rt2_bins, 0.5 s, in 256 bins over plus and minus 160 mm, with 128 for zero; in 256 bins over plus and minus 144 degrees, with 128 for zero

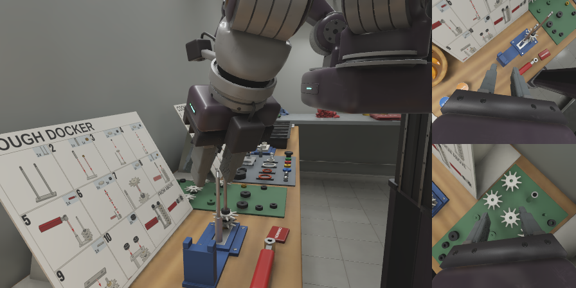R 447 -100 81, 35 40 -85, 76 -65 1, 63. L 312 347 214, 30 -44 -84, -83 -56 -1, 32. Base. Camera 246 719 326, 16 -97 -19, -99 -16 -2

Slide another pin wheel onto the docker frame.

0 133 121 115 128 128 127 84 128 128 128 128 128 128 168 128 128 128
